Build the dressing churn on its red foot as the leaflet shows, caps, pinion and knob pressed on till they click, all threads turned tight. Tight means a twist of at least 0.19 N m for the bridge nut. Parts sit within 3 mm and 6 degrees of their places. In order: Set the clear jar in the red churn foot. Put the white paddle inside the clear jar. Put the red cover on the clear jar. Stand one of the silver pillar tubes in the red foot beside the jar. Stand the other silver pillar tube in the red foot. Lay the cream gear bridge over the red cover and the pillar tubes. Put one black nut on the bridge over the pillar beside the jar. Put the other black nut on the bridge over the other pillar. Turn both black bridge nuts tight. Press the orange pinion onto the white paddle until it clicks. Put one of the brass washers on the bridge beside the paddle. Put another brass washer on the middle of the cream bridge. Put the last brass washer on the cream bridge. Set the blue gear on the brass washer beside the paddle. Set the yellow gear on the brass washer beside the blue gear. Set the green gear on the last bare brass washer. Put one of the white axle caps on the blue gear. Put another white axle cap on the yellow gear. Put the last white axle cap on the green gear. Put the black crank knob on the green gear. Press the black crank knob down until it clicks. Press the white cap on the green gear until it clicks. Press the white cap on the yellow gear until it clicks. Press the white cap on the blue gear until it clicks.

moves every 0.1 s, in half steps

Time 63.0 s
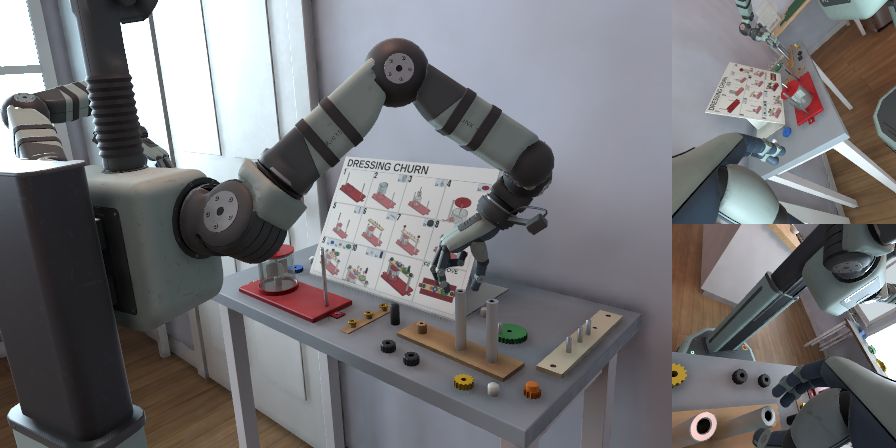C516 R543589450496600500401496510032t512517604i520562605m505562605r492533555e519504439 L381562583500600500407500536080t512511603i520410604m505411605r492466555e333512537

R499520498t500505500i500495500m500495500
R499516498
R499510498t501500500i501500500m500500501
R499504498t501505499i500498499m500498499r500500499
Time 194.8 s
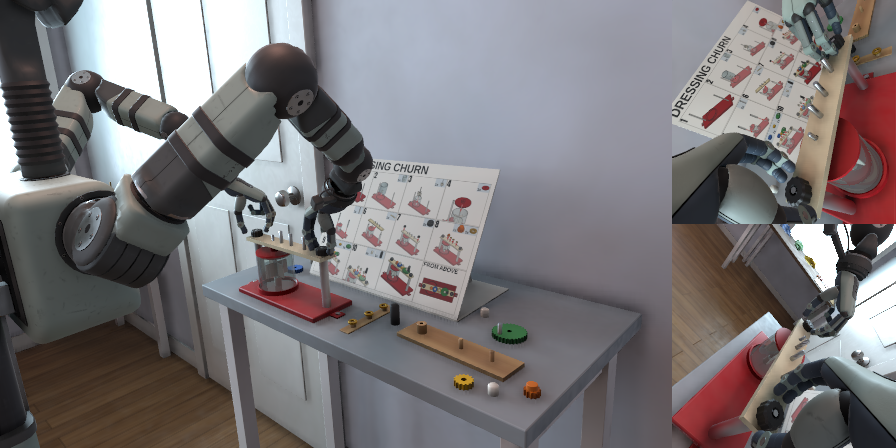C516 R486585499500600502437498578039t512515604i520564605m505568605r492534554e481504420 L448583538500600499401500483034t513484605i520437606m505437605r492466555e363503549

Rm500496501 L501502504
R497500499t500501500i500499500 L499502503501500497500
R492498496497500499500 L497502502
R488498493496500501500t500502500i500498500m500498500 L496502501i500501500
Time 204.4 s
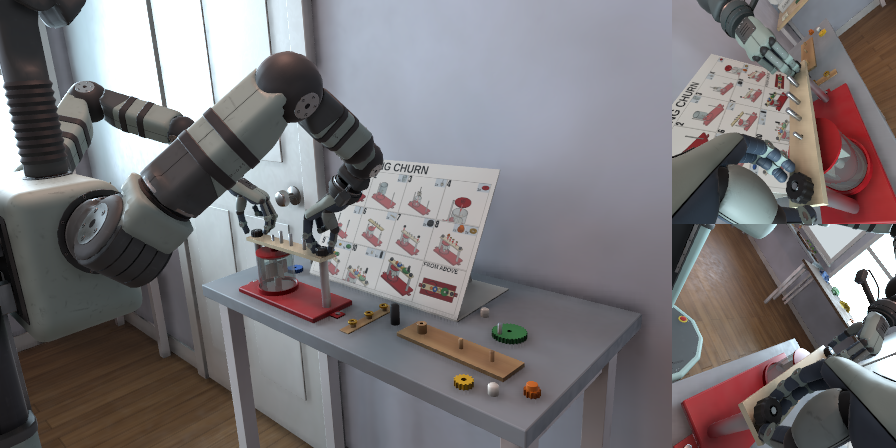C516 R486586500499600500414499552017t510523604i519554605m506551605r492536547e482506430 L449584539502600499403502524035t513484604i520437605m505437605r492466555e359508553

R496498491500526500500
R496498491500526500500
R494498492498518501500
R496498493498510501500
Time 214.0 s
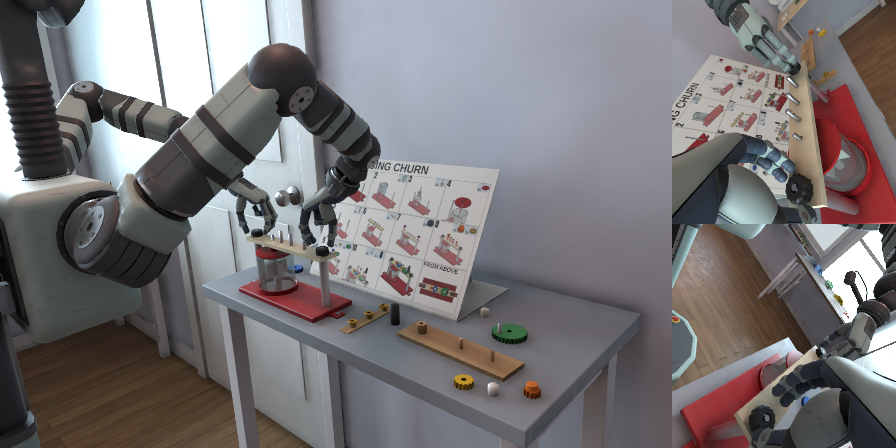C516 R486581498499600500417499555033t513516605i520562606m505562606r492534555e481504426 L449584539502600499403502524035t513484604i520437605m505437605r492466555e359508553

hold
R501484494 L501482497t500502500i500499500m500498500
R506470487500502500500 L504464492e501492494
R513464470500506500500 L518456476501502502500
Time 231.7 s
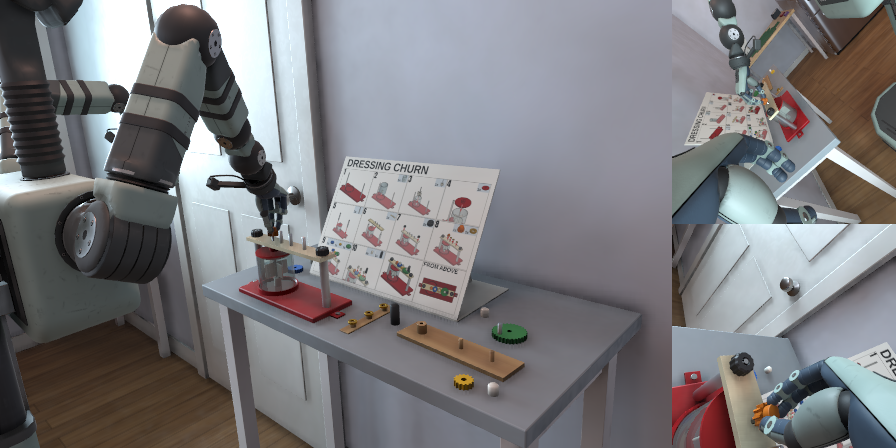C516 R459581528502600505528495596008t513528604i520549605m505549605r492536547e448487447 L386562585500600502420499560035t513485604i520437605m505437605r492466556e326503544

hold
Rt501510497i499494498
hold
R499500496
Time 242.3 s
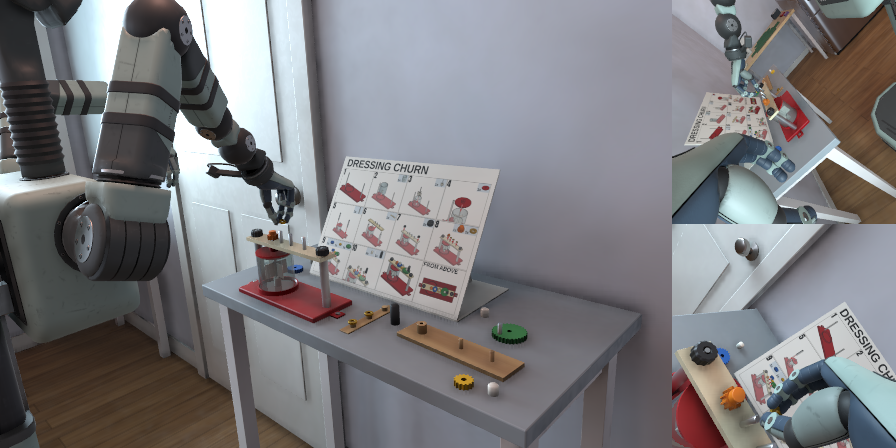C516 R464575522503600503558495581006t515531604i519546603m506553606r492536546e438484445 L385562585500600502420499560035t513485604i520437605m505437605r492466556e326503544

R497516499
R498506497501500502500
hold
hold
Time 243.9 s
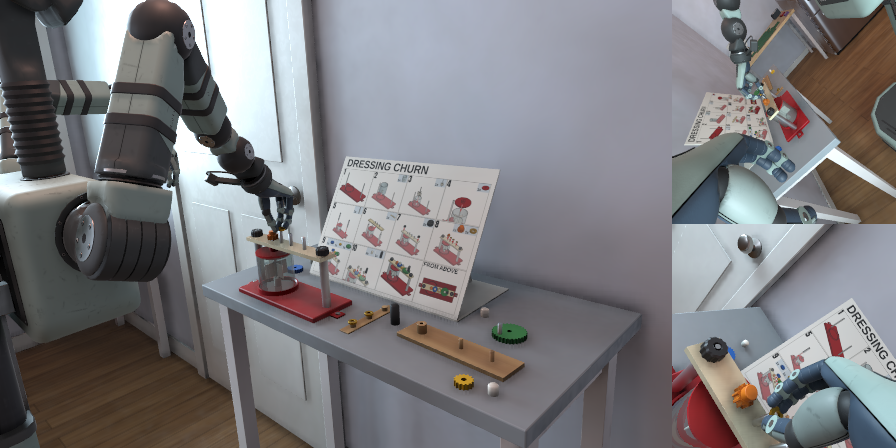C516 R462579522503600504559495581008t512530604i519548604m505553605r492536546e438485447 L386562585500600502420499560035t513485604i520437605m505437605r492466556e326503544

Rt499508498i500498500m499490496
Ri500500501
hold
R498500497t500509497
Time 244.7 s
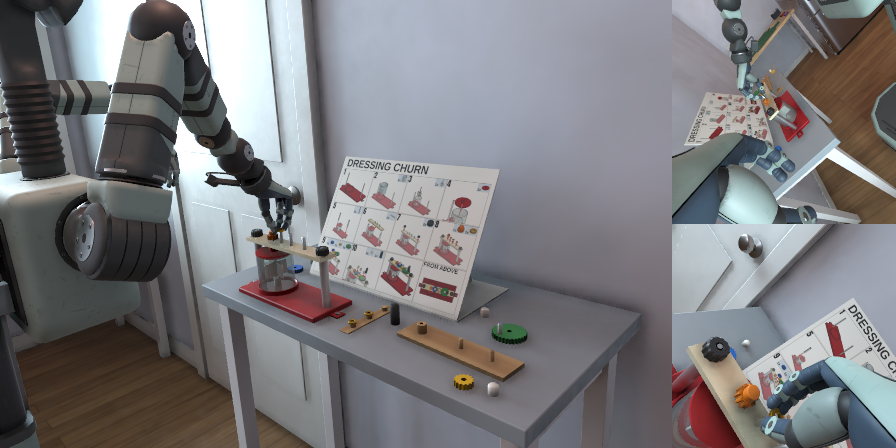C516 R462580523503600504559495581008t512529604i519547604m505552605r492536546e438485448 L386562585500600502420499560035t513485604i520437605m505437605r492466556e326503544

R501502497
R501502497
hold
R499502496
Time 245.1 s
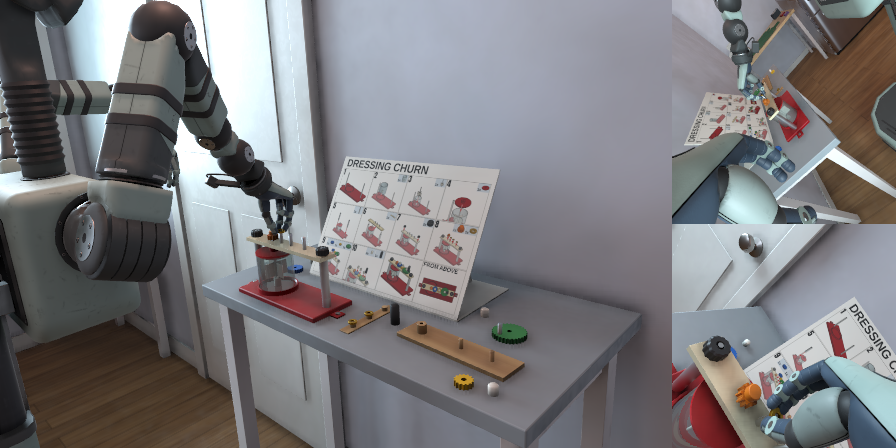C516 R462580523503600504559495581008t512529604i519547604m505552605r492536546e439485448 L386562585500600502420499560035t513485604i520437605m505437605r492466556e326503544

R499502496
R501506497
R501510497
R499512496
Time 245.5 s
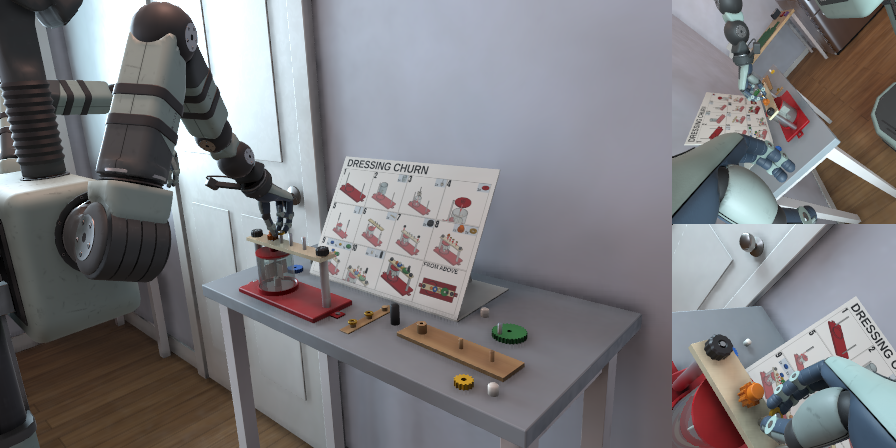C516 R462582523503600504559495581008t512529604i519547604m505552605r492536546e439486449 L386562585500600502420499560035t513485604i520437605m505437605r492466556e326503544

R499510496t500510497i500499499
R499510496
R499510496
R501508497
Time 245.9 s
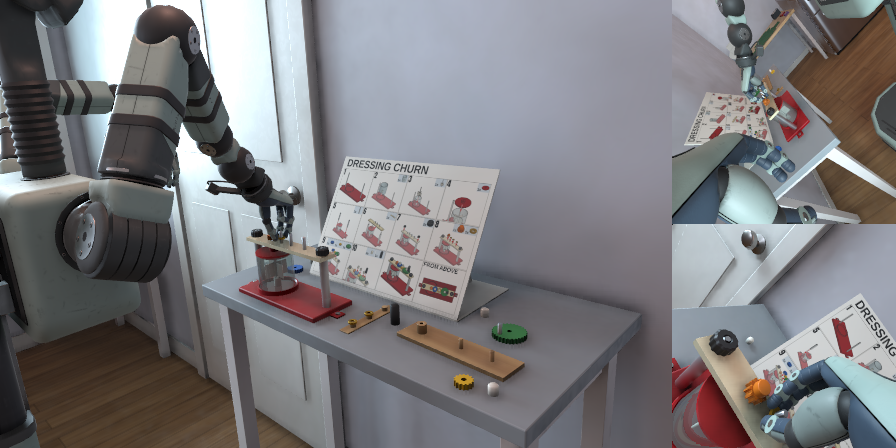C516 R462584523503600504559495581007t513530604i519547604m505553605r492536546e439487451 L386562585500600502420499560035t513485604i520437605m505437605r492466556e326503544

R501506497
R501506497
R499506496m500490496
hold
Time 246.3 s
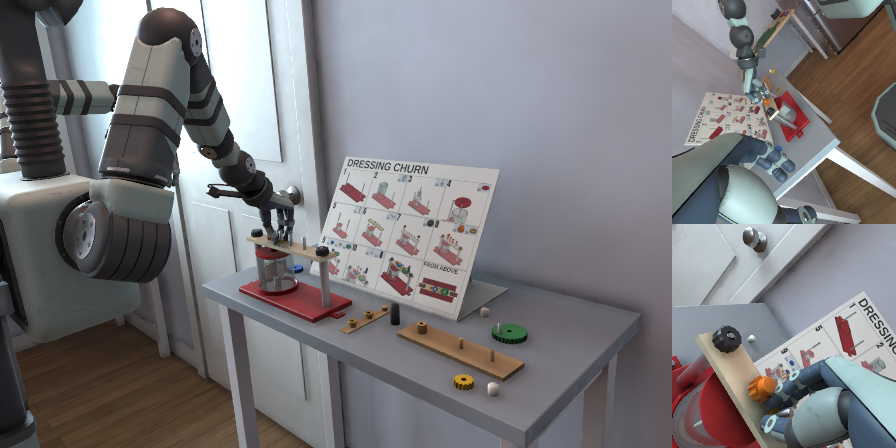C516 R462586523503600504559495581007t513530604i519547604m505553605r492536546e440487452 L386562585500600502420499560035t513485604i520437605m505437605r492466556e326503544

R501498497m500490495
hold
hold
hold
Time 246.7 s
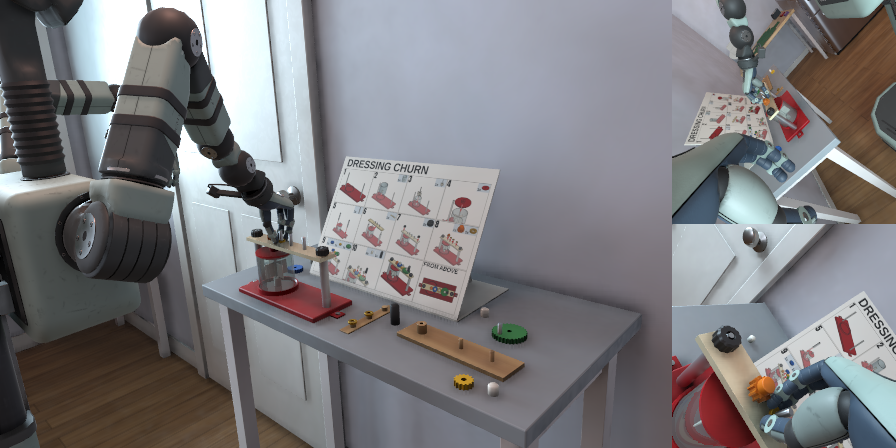C516 R462586523503600504559495581007t513529604i519547604m506552605r492536546e440487452 L386562585500600502420499560035t513485604i520437605m505437605r492466556e326503544

hold
hold
Rt500508498m499492497
R499498496t500503499m500497499e512502499
Rt500499500i500501500m500501500e512502499
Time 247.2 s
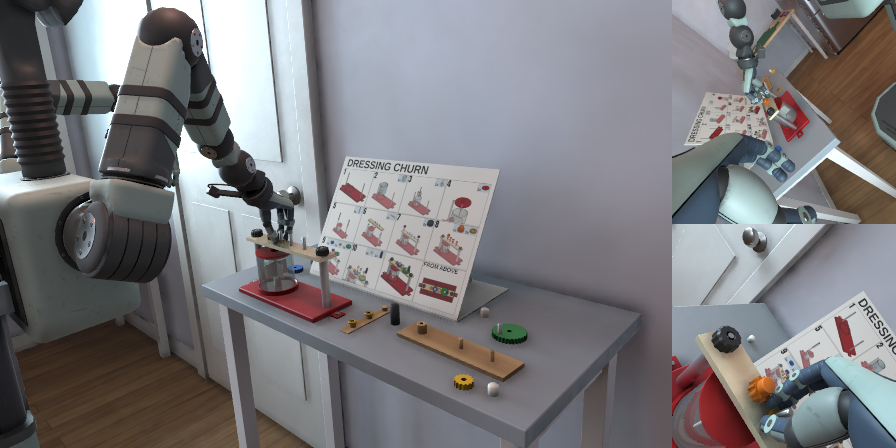C516 R462586523503600504559495581008t513529604i519547604m505553605r492536546e440487451 L386562585500600502420499560035t513485604i520437605m505437605r492466556e326503544

hold
R501496497t500499500i500501500e507502500
R501492497t500499500i500502500m500501500e512502497
R499478496t500497500i500503500m500502500e508496487
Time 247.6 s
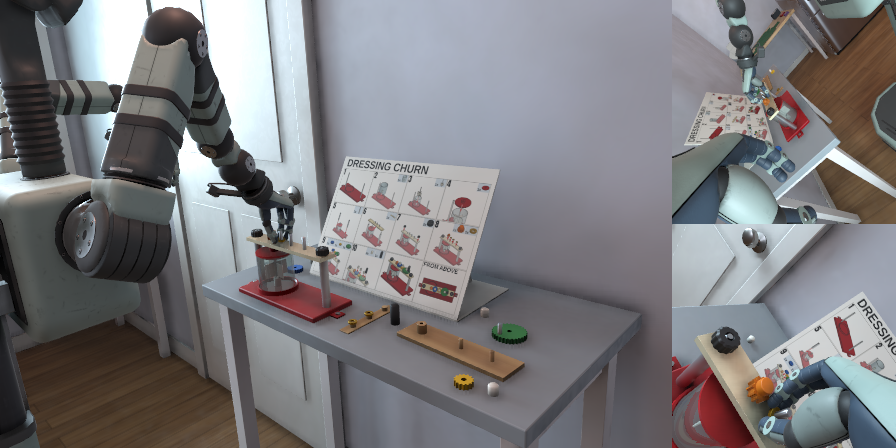C516 R462585523503600504559495581011t513527605i519548604m506554605r492536546e442487451 L386562585500600502420499560035t513485604i520437605m505437605r492466556e326503544

R504464492t500493500i500509501m500507500r500499502
R518456481500498500500t499493500i500509501m500506500r500498505
R539458465500496500500i501507501m500503500r500498507
R565472442500492500500m500499500
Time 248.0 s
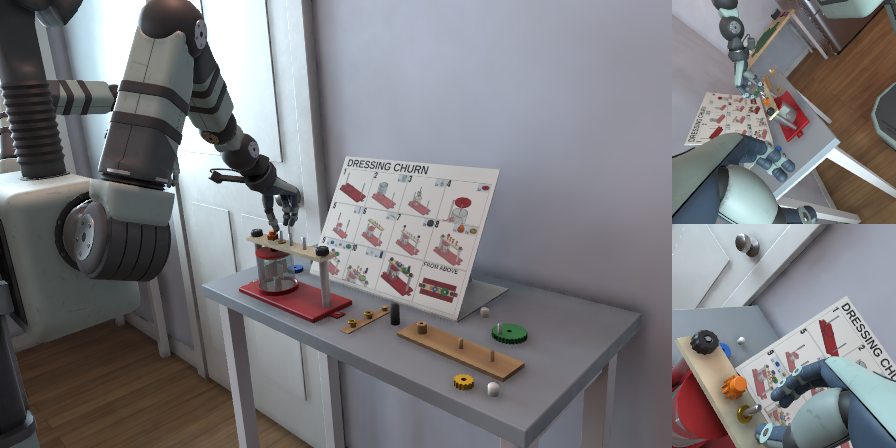C516 R466577519503600504557495582025t513521605i519557605m506560605r492534551e445484442 L385562585500600502420499560035t513485604i520437605m505437605r492466556e326503544

R587492425500490500500t500499500r500500504
R594506418500488500500
R594518418500488500500i500501500
R586542424500490500500r500500501
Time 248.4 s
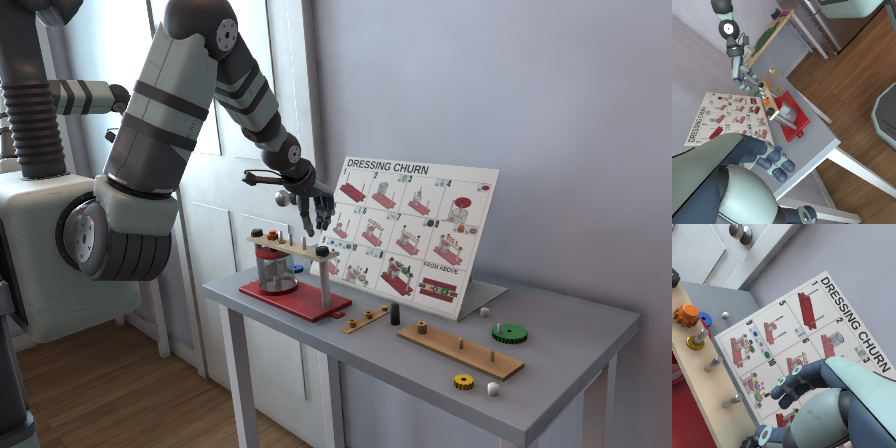C516 R486577503503600504550495586026t513520605i520558605m506559605r492534555e459486425 L386562585500600502420499560035t513485604i520437605m505437605r492466556e326503544

R577566432500492500500
R568584443499492498500
R561596450499492498500
R546594460
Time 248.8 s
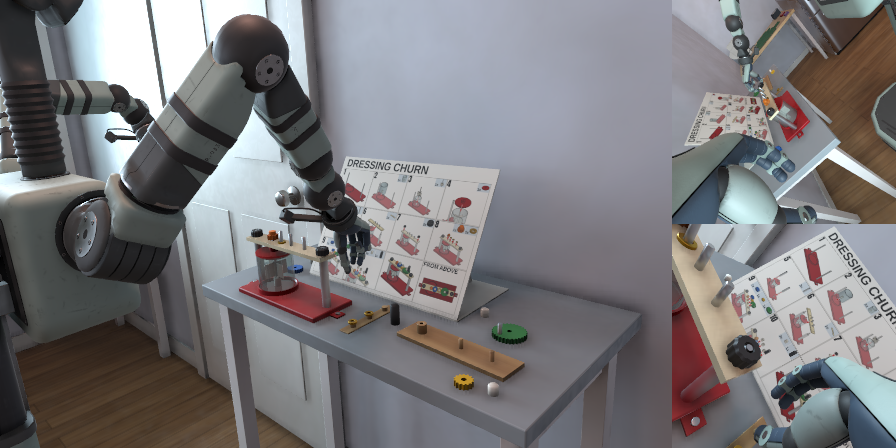C516 R502595490502600504545496589026t513520605i520559605m506559605r492534555e475497418 L386562585500600502420499560035t513485604i520437605m505437605r492466556e326503544

R533582471502498499500
R518560483502498499500
R506540491
R499520496
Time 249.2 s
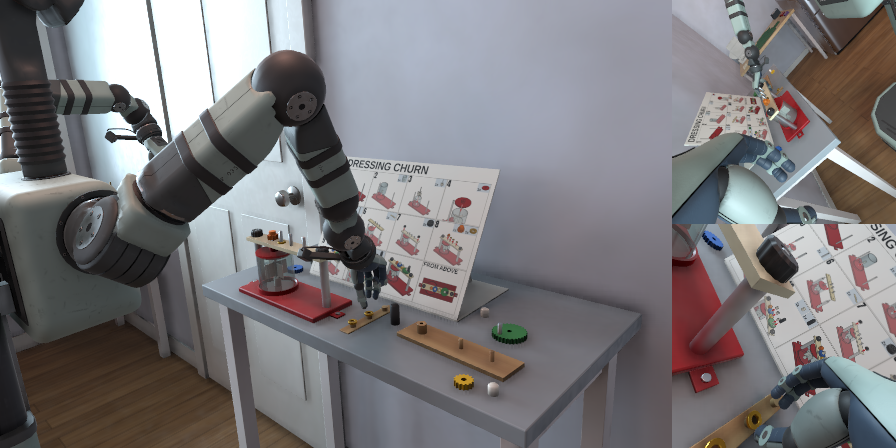C516 R507609486503600504544495590026t513520605i520559605m506559605r492534555e484507419 L386562585500600502420499560035t513485604i520437605m505437605r492466556e326503544

hold
hold
hold
hold
R498498501
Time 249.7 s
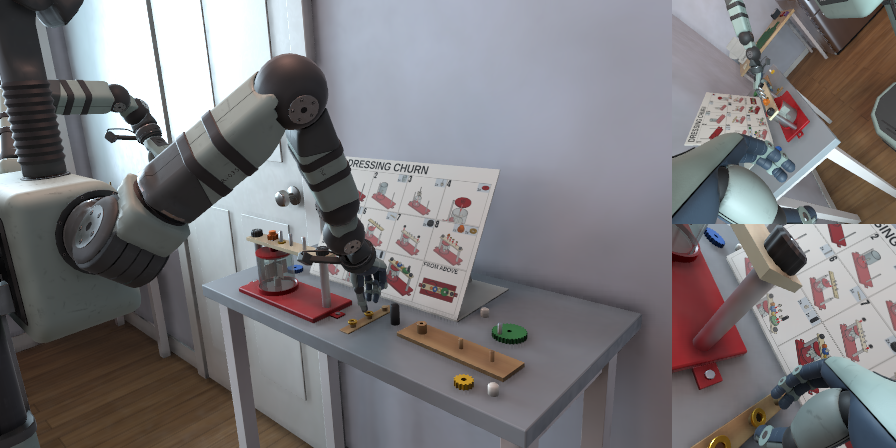C516 R507610486503600504544495590026t513520605i520559605m506559605r492534555e484507419 L386562585500600502420499560035t513485604i520437605m505437605r492466556e326503544

Re502504499
hold
hold
hold
hold
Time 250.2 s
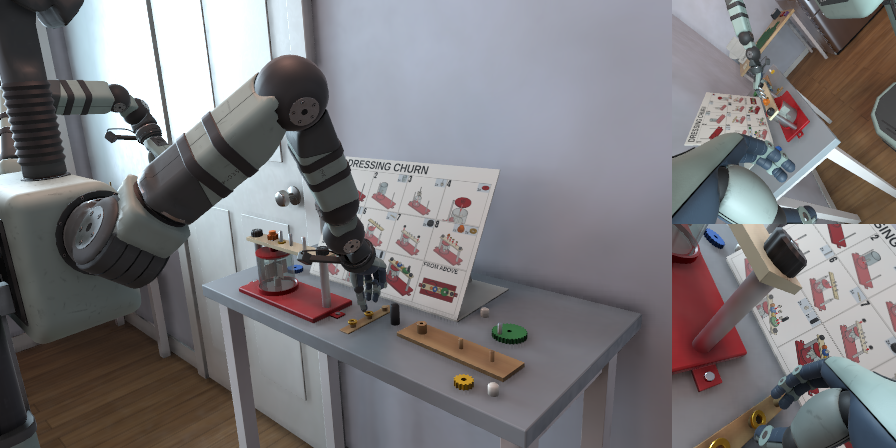C516 R507610487503600504544495590026t513520605i520559605m506559605r492534555e484508418 L386562585500600502420499560035t513485604i520437605m505437605r492466556e326503544

R501504497
R501510497
R501516497
R499518498
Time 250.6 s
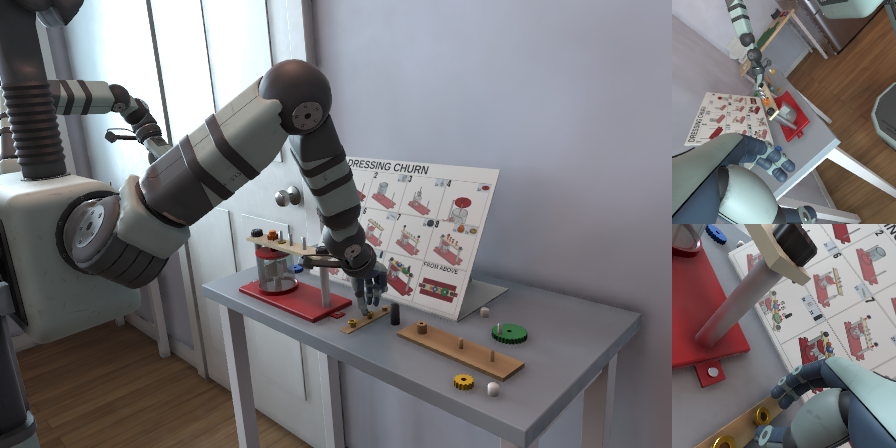C516 R507613486503600504544495590026t513520605i520559605m506559605r492534555e485509419 L386562585500600502420499560035t513485604i520437605m505437605r492466556e326503544

R498516497
R499512498t500502500m500498500
R499508498498500501500t500501500i500501501m500499500
R499504498t500506499i500499500m500498499r500500499
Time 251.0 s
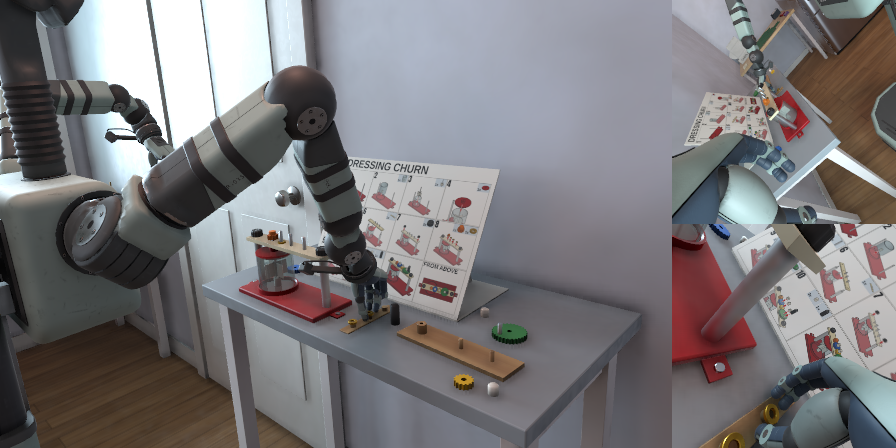C516 R507615486502600504544496590025t513521605i520560605m506558605r492534555e486511420 L386562585500600502420499560035t513485604i520437605m505437605r492466556e326503544

R499502498t500501500i500499500m500499500r500499500
Rm499500500r500500501
Rt500503500i500498500m500498500r499500500
Rt500501500i500499500m500499500r500501500
Rt500504500i500496500m500496500
Rt500504500i500496500m500496500
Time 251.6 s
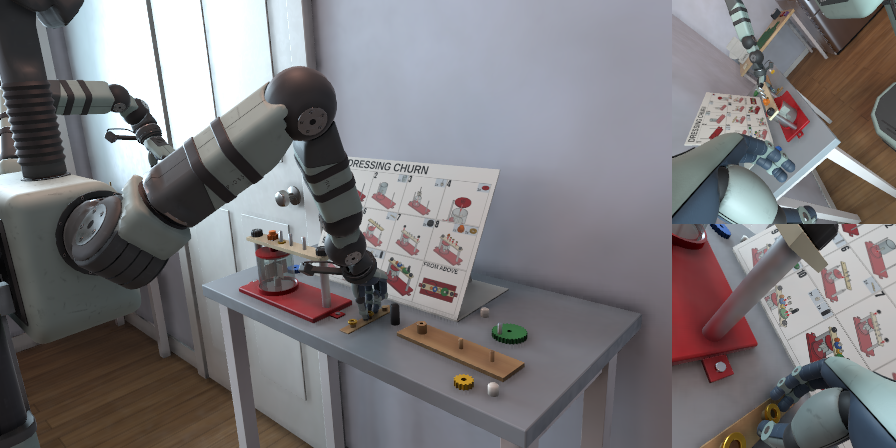C516 R507615487502600504544496590019t513525604i520557605m505555605r492534555e487511421 L386562585500600502420499560035t513485604i520437605m505437605r492466556e326503544

Ri500496500m500495500
Rt500504500i500495500m500495500r500499500
Rt500499500i500495500m500495500
Rt500501500i499500500m500499500
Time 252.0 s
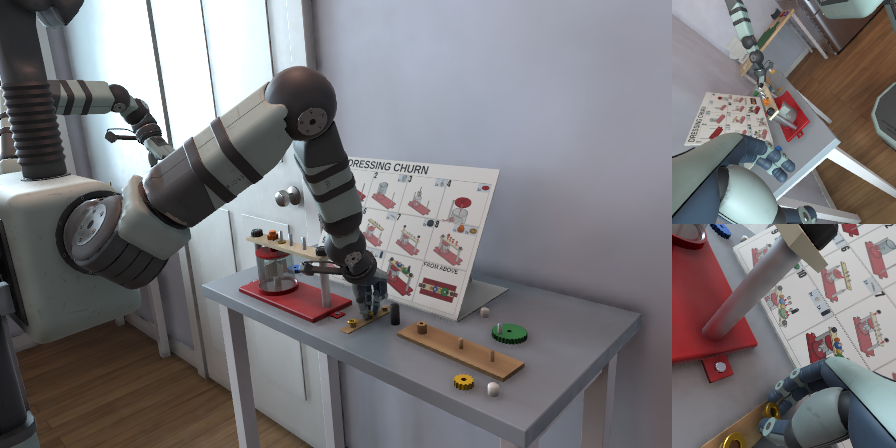C516 R507615487502600504544496590012t513527605i520553605m505551605r492534555e487511421 L386562585500600502420499560035t513485604i520437605m505437605r492466556e326503544

Rt500507498i499499499m500499499r500500499
Rt501513496i499498499m500498498r500500498
Rt501514495i499495498m500495497r500500497
Rt501511496
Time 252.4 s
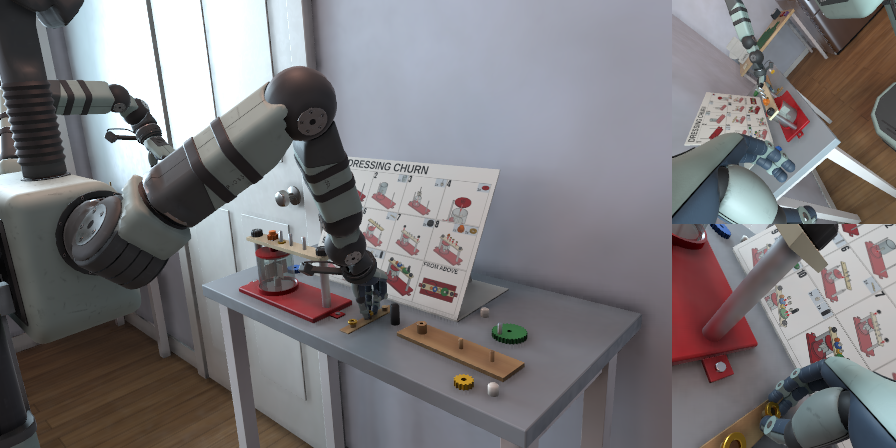C516 R507615487502600504544496590010t513529604i520553605m506551605r492534554e487511421 L386562585500600502420499560035t513485604i520437605m505437605r492466556e326503544

Ri499493498m499494498r500500498
Rr500500498
Rr500500498
hold
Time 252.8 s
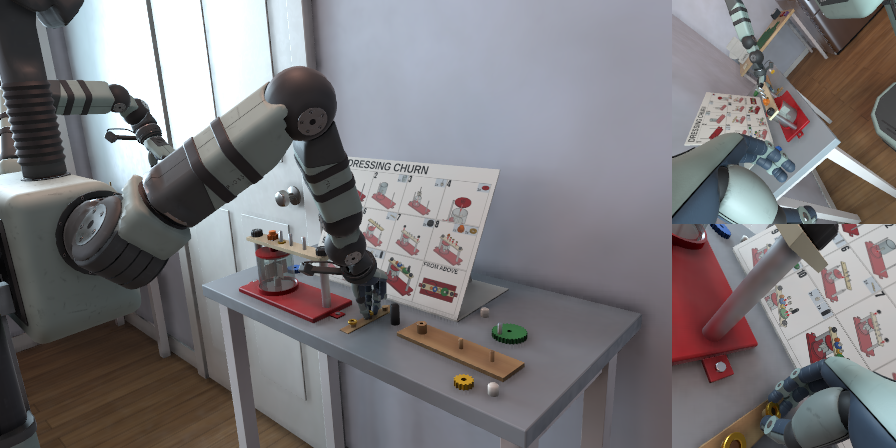C516 R507615487502600504544496590010t513529604i520552605m505550605r492534551e487511421 L386562585500600502420499560035t513485604i520437605m505437605r492466556e326503544

R501496497r500500498
R499482498t500509498i499495499m501495498r500500498
R496464501t500507498i499496499m501496498
R487442506r500501498
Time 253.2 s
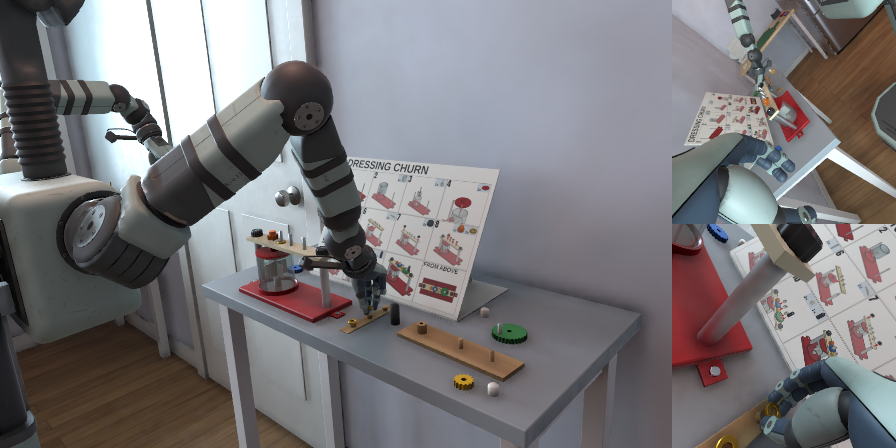C516 R507612487502600504544496590010t513528604i520552605m505550605r492534549e485508420 L386562585500600502420499560035t513485604i520437605m505437605r492466556e326503544

R479426512500502500500
R470408520500504500500i500496499
R461396528500506500500
R449396536500506500500t500509498r500501500
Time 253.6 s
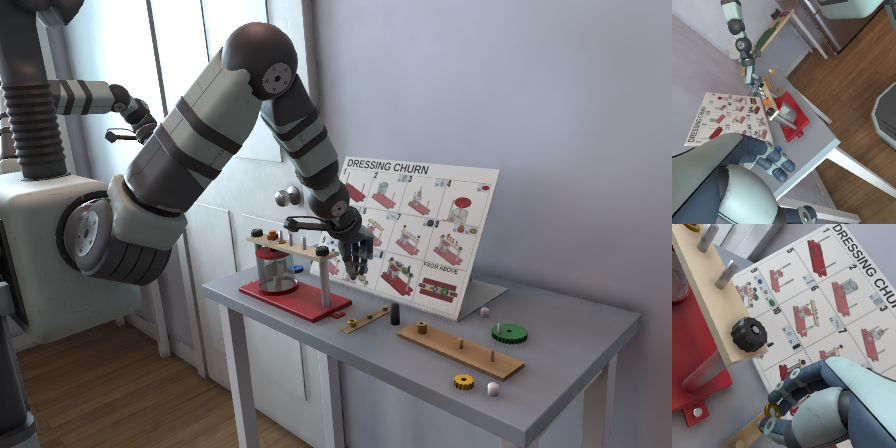C516 R501593491502600504546496589010t513528604i520552605m506550605r492535547e473496418 L386562585500600502420499560035t513485604i520437605m505437605r492466556e326503544

R441404544502508499500
R427424556500510500500
R417446563500510500500t501509497r500501499e434466553
R413460568500512500500
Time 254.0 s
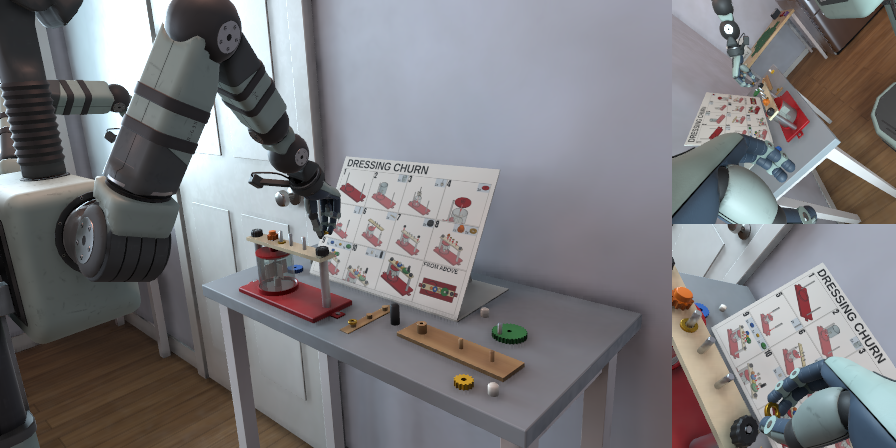C516 R485576503503600504552495585010t513528605i520552605m506550605r492536547e457485425 L386562585500600502420499560035t513485604i520437605m505437605r492466556e326503544

R416470565501512502500t501510496i499495498
R432492550501508502500t500511496m499495498
R453514534502506499500
R478528517
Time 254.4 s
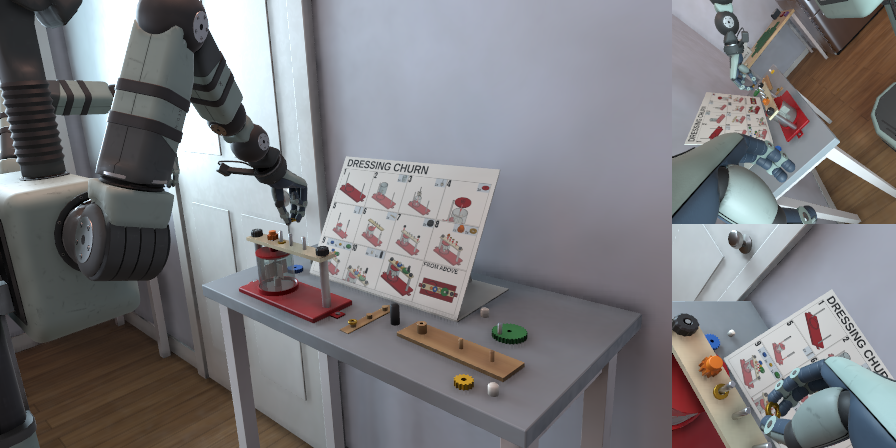C516 R470574515504600503558495581009t513529604i521552605m505551605r492536546e446483437 L385562585500600502420499560035t513485604i520437605m505437605r492466556e326503544

R493530504
R499518498501500502500t501510497
hold
hold
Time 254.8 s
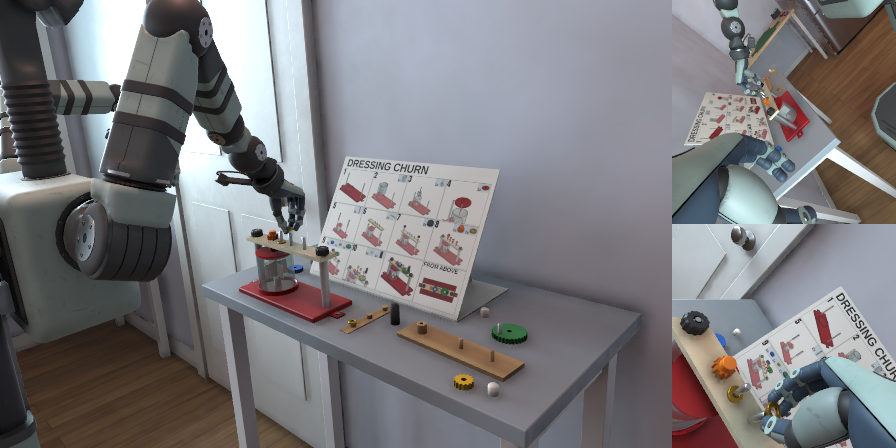C516 R469578516503600504558495581009t513529604i520552605m505551605r492536546e446484440 L386562585500600502420499560035t513485604i520437605m505437605r492466556e326503544

hold
hold
R501504497
R501508497
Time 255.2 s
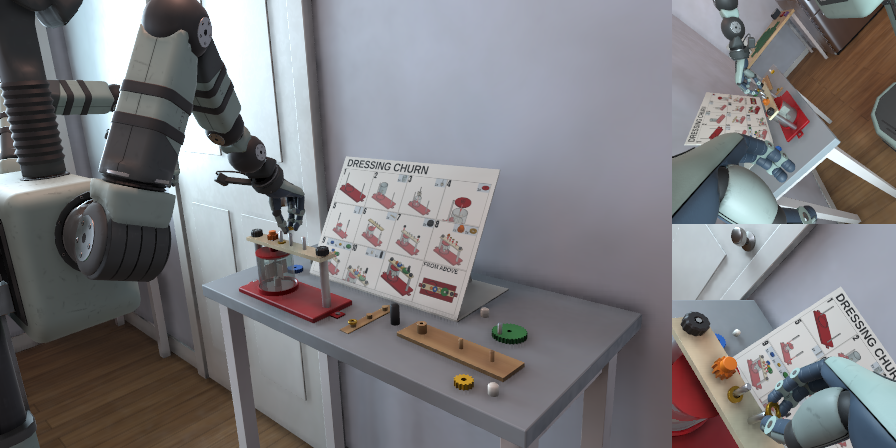C516 R469579516503600504558495581009t513529604i520552605m505551605r492536546e446484440 L386562585500600502420499560035t513485604i520437605m505437605r492466556e326503544

R501508497
R501506497
R499506496
hold
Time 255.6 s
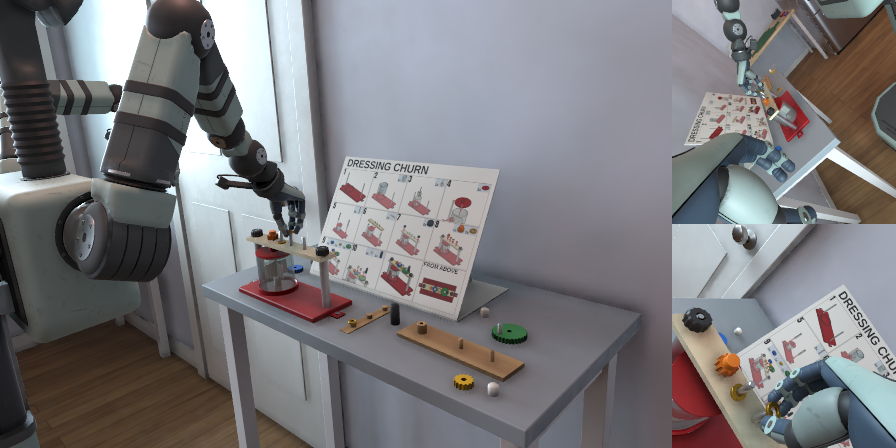C516 R469580516503600504558495581009t513529604i520552605m505551605r492536546e447485442 L386562585500600502420499560035t513485604i520437605m505437605r492466556e326503544

R499502496
R501502497
R501502497
R499502498
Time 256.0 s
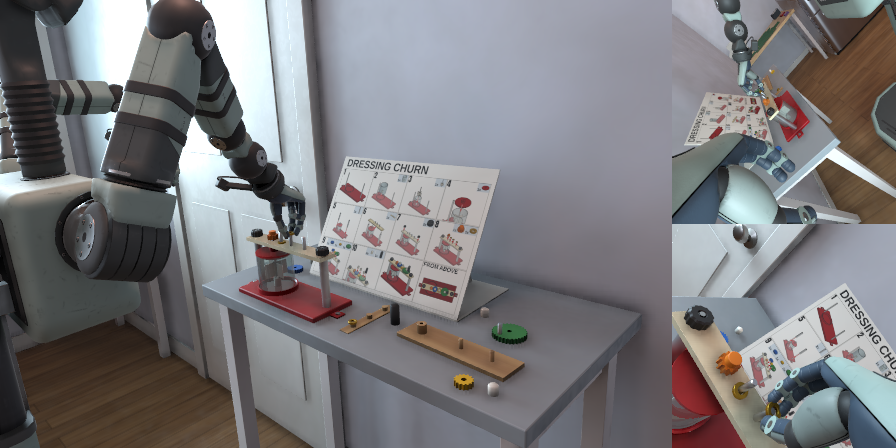C516 R469581516503600504558495581009t513529604i520552605m505551605r492536546e447485442 L386562585500600502420499560035t513485604i520437605m505437605r492466556e326503544

R499506498
R501508497
R501508497
R499510496
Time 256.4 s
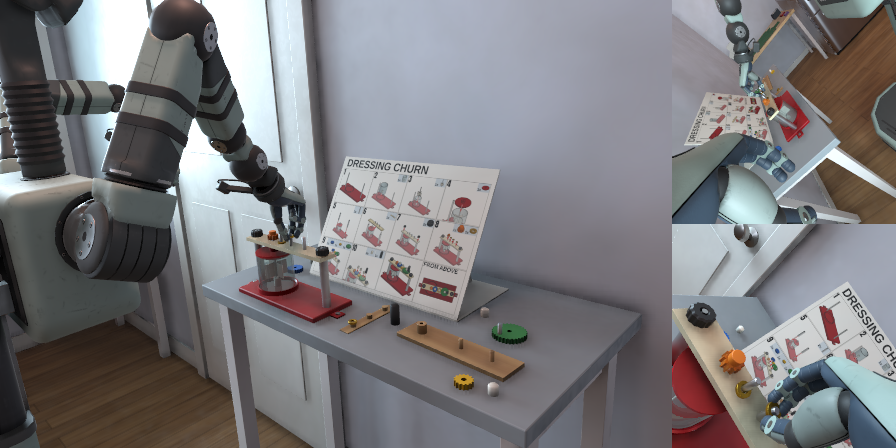C516 R469583516503600504558495581009t513529604i520552605m505551605r492536546e447486443 L386562585500600502420499560035t513485604i520437605m505437605r492466556e326503544

R499510496
R501510497
R501508497i498494498m500494498
R501506497
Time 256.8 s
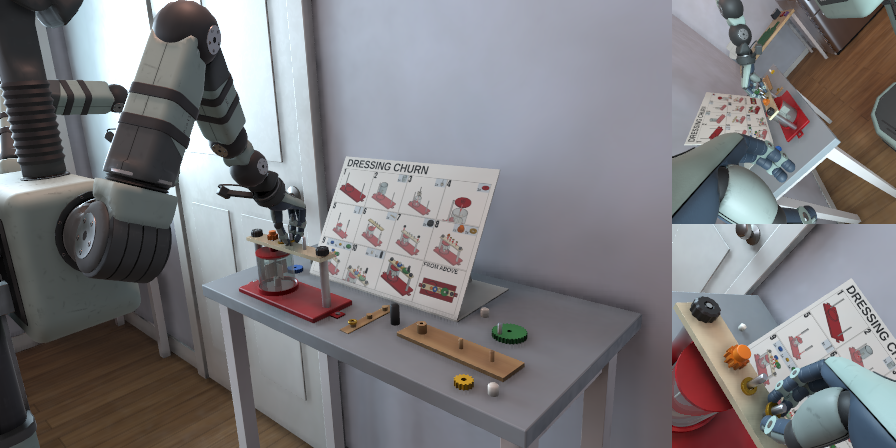C516 R469585516503600504558495581009t513529604i520552605m505551605r492536546e448486445 L386562585500600502420499560035t513485604i520437605m505437605r492466556e326503544

R501506497
R501506497
hold
R501498497
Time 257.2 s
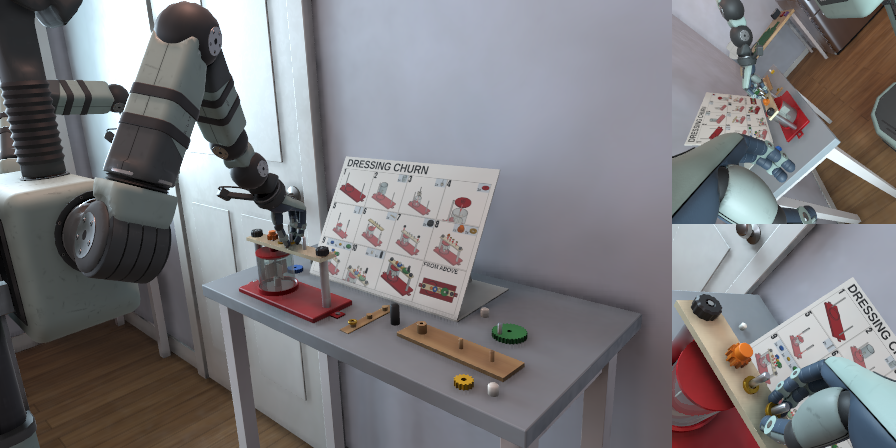C516 R469586516503600504558495581009t513529604i520552605m505550605r492536546e448487445 L385562585500600502420499560035t513485604i520437605m505437605r492466556e326503544

hold
hold
hold
hold
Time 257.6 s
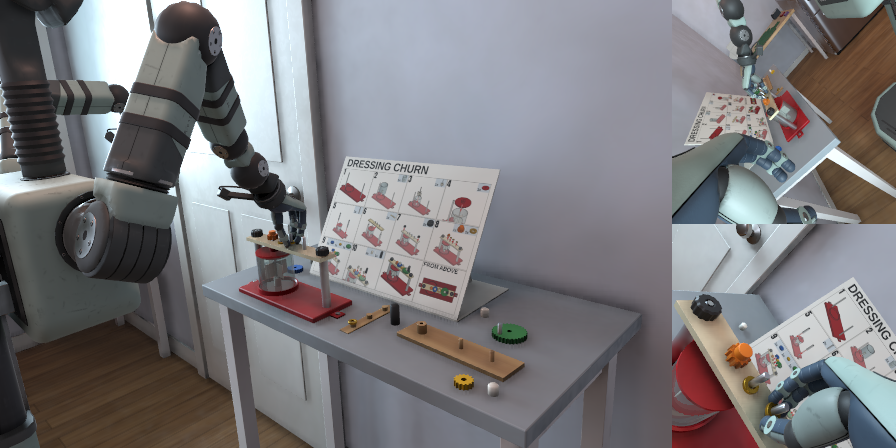C516 R469586516503600504558495581009t513529604i520552605m505550605r492536546e448487445 L386562585500600502420499560035t513485604i520437605m505437605r492466556e326503544

hold
Rt500506498i500497499m500497499
Rt500501500i500499500m500499500
R499498496t500499500i500501500m500501500
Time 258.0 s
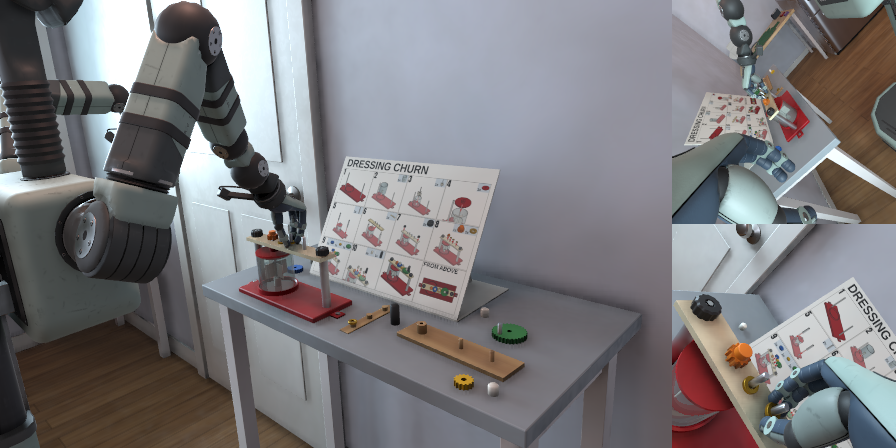C516 R469586516503600504558495581010t513528604i520552605m505550605r492536546e448487445 L386562585500600502420499560035t513485604i520437605m505437605r492466556e326503544

hold
R498496497t500499500i500501500m500501500
R499492498i500501500m500501500
R501478497t500495500i500505500m500505500
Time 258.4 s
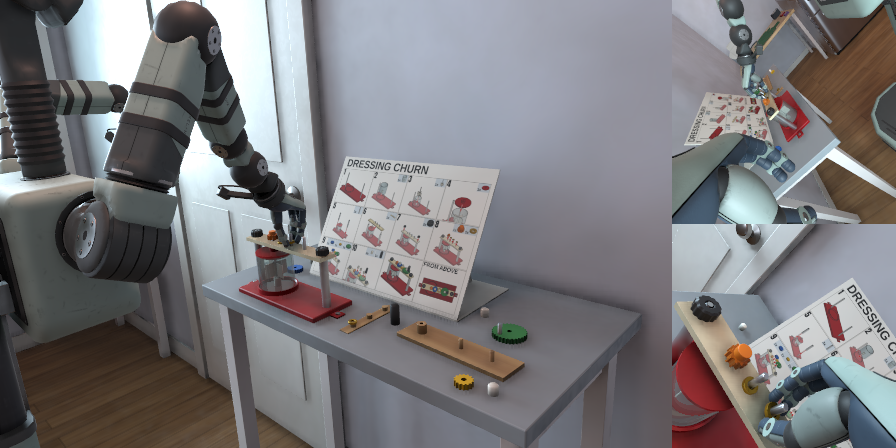C516 R469585516503600504558495581014t513526605i520554605m505552605r492536546e448486445 L386562585500600502420499560035t513485604i520437605m505437605r492466556e326503544

R503464493t500493500i500507500m500509500r500499504
R511458481500496500500t500494500m500507500
R524458465500490500500i500502500r500499504
R546474438500484500500i500499500r500499505
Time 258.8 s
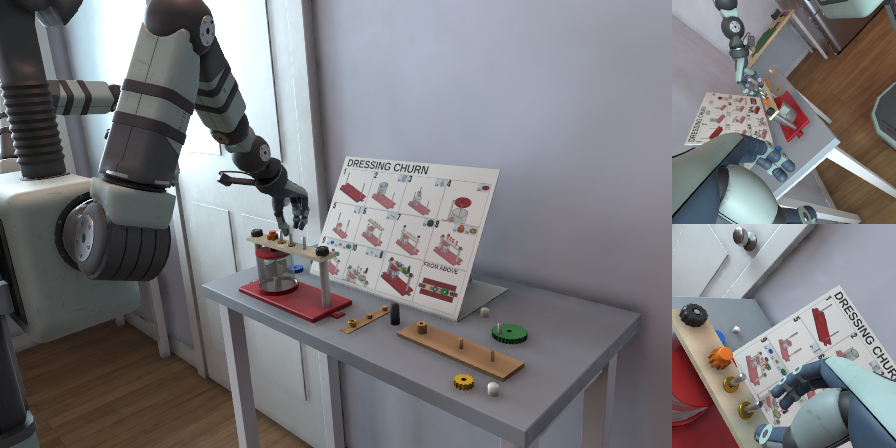C516 R472577512503600504555495583027t513520605i520560605m505559605r492535550e449483435 L385562585500600502420499560035t513485604i520437605m505437605r492466556e326503544

R563492417500480500500
R569508409500478500500r500499504
R567520410500476500500
R561542419500478500500
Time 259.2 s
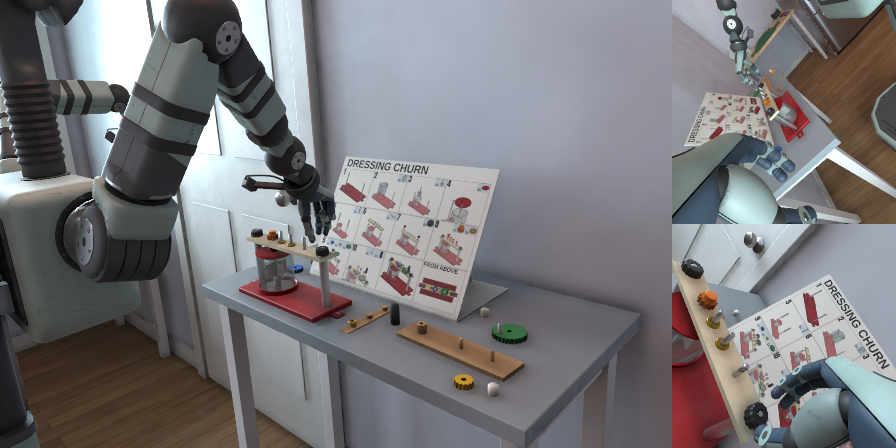C516 R484577497502600505543495590027t513520605i520559605m505560605r492534555e462487414 L386562585500600502420499560035t513485604i520437605m505437605r492466556e326503544

R552564430499480498500
R542586443499484498500
R533600456500488500500
R524596467500492500500
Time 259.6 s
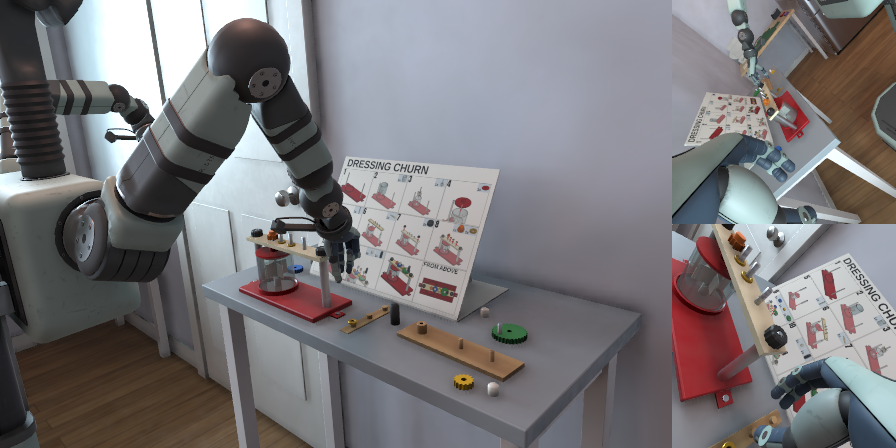C516 R496596482502600505530495595027t513520605i520559605m505560605r492534555e476500406 L386562585500600502420499560035t513485604i520437605m505437605r492466556e326503544

R518580476499494498500
R510558486
R503538493
R501516497
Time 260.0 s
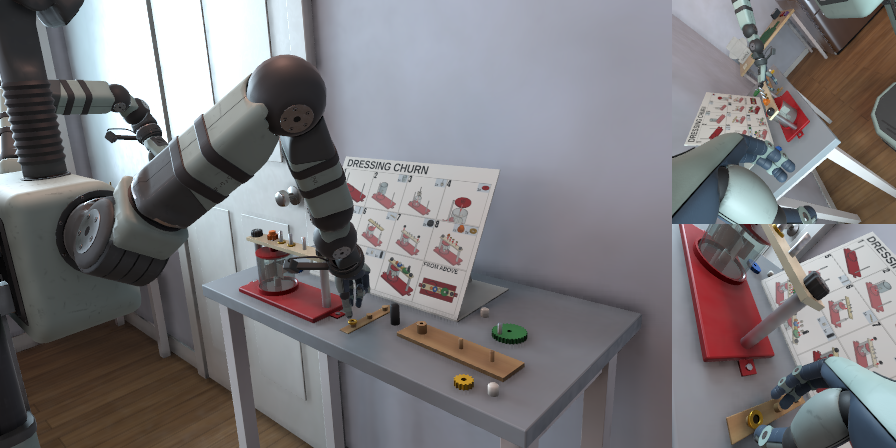C516 R499609479502600504527495596027t513520605i520559605m505560605r492534555e484508407 L386562585500600502420499560035t513485604i520437605m505437605r492466556e326503544

R499504498
hold
hold
R499504498
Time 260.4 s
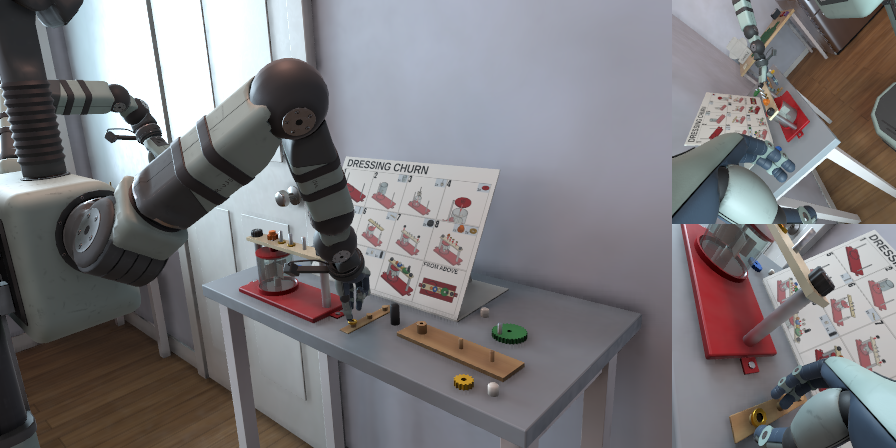C516 R499610479502600504527495596027t513520605i520559605m505560605r492534555e484509407 L386562585500600502420499560035t513485604i520437605m505437605r492466556e326503544

R497510499501500502500
R498514501
R500516500
R499514498
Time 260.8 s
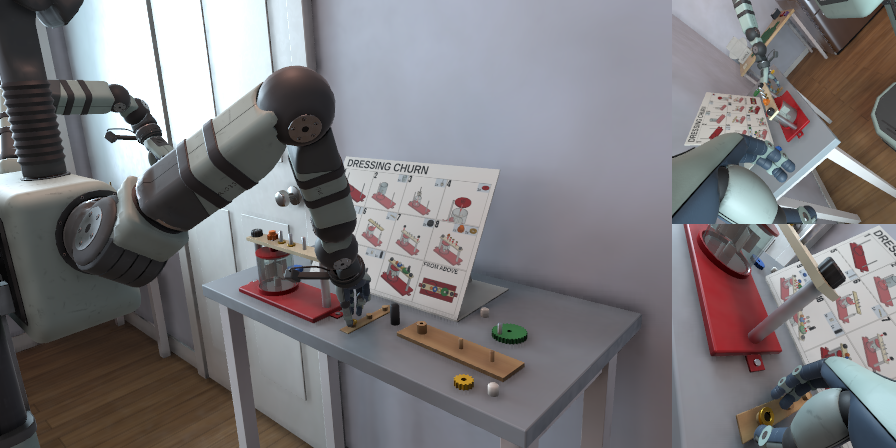C516 R499614479501600505527495596027t513520605i520559605m505560605r492534555e486511408 L386562585500600502420499560035t513485604i520437605m505437605r492466556e326503544

R498512497t500502500i500499500m501498500
R499508498i500499500m501499500
R499504498t500506499i500498500m500497499r500500499
R499502498t500502500i500498500m500498500r499500500e503506498
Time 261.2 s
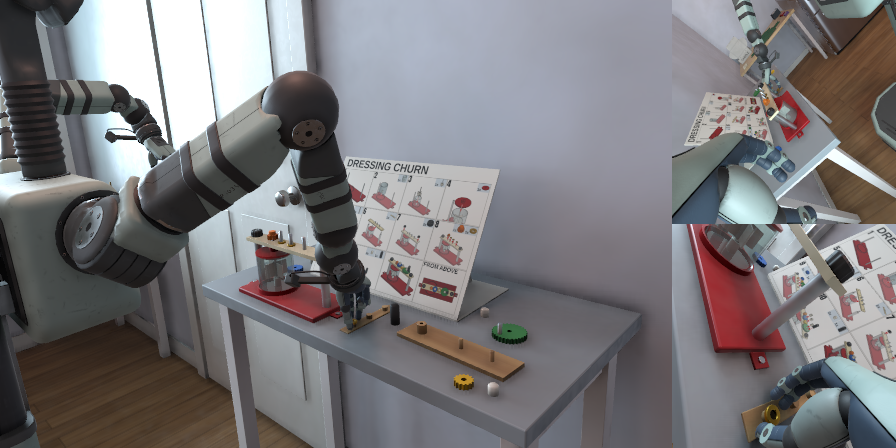C516 R498615479501600505527495596022t513523604i520557605m505558605r492534555e487512409 L386562585500600502420499560035t513485604i520437605m505437605r492466556e326503544

Rt500503499m500498499r499500500e503506498
Rt500499500m500499500r500500501
hold
Ri500499500
Rt500503500i500496500m500496500
Ri500496500
